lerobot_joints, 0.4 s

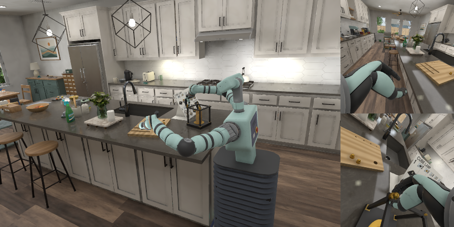R joints 90 80 -70 86 98 -95 92, 592 -409 201, 0 1 -100, 83 -56 -1, 12, tips 12 27 104, 20 53 105, 6 52 104. L joints 55 88 -31 100 116 -51 69, 561 300 250, 18 -74 -64, -97 -23 0, 13, tips 13 -21 104, 13 -58 106, 6 -37 62. Torso joints 254. Base. Camera -251 1393 786, 47 -82 -31, -87 -48 -6
{"right_j1.pos": 90.5, "right_j2.pos": 79.6, "right_j3.pos": -69.9, "right_j4.pos": 86.4, "right_j5.pos": 98.2, "right_j6.pos": -94.9, "right_j7.pos": 91.9, "right_grip.pos": 15, "right_thumb_x.pos": 12.4, "right_thumb_y.pos": 27.4, "right_thumb_z.pos": 103.9, "right_index_x.pos": 19.6, "right_index_y.pos": 53.0, "right_index_z.pos": 104.8, "right_middle_x.pos": 5.8, "right_middle_y.pos": 51.9, "right_middle_z.pos": 104.2, "left_j1.pos": 54.7, "left_j2.pos": 88.2, "left_j3.pos": -31.5, "left_j4.pos": 100.0, "left_j5.pos": 116.0, "left_j6.pos": -51.1, "left_j7.pos": 69.4, "left_grip.pos": 17, "left_thumb_x.pos": 12.7, "left_thumb_y.pos": -21.4, "left_thumb_z.pos": 104.4, "left_index_x.pos": 13.2, "left_index_y.pos": -57.9, "left_index_z.pos": 105.9, "left_middle_x.pos": 5.6, "left_middle_y.pos": -36.9, "left_middle_z.pos": 62.3, "t1.pos": 253.6, "forward.pos": 0.0, "left.pos": 0.0, "turn_left.pos": 0.0}

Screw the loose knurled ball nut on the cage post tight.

{"right_j1.pos": 101.6, "right_j2.pos": 66.0, "right_j3.pos": -84.3, "right_j4.pos": 70.8, "right_j5.pos": 115.2, "right_j6.pos": -127.4, "right_j7.pos": 146.8, "right_grip.pos": 0, "right_thumb_x.pos": 14.2, "right_thumb_y.pos": 37.5, "right_thumb_z.pos": 100.8, "right_index_x.pos": 18.7, "right_index_y.pos": 47.7, "right_index_z.pos": 103.1, "right_middle_x.pos": 5.5, "right_middle_y.pos": 47.6, "right_middle_z.pos": 102.4, "left_j1.pos": 54.8, "left_j2.pos": 88.1, "left_j3.pos": -31.5, "left_j4.pos": 100.0, "left_j5.pos": 116.0, "left_j6.pos": -51.1, "left_j7.pos": 69.5, "left_grip.pos": 16, "left_thumb_x.pos": 13.1, "left_thumb_y.pos": -20.7, "left_thumb_z.pos": 104.4, "left_index_x.pos": 13.5, "left_index_y.pos": -57.0, "left_index_z.pos": 105.9, "left_middle_x.pos": 5.6, "left_middle_y.pos": -37.0, "left_middle_z.pos": 62.3, "t1.pos": 253.5, "forward.pos": 0.0, "left.pos": -0.2, "turn_left.pos": 0.0}
